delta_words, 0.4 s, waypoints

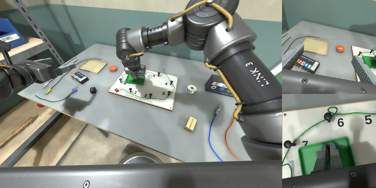R -20 401 479, 11 87 47, 98 0 -21, 7. L -358 237 371, 23 29 93, 96 6 -26, 110. Base. Camera 422, 0 77 63, 100 0 0

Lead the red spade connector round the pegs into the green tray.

R right 0 tipaway 0 open 11 L right 0 B500500500
